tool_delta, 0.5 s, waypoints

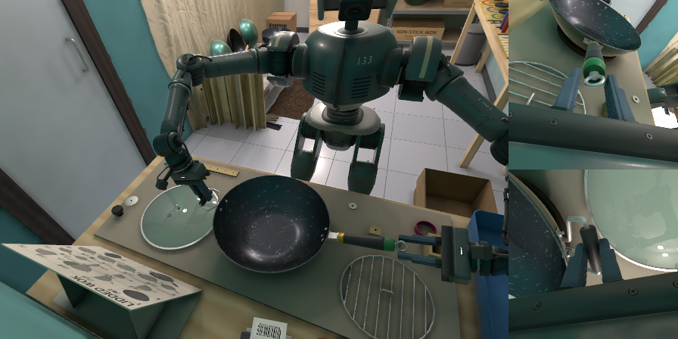R -220 641 556, 31 94 -14, -87 33 37, 17. L 293 611 332, -88 28 39, 34 -22 91, 32. Base. Camera 748, -7 69 72, 100 10 0

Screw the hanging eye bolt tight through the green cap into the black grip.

R500500504500500500495 L500499500500500376500 B500500500
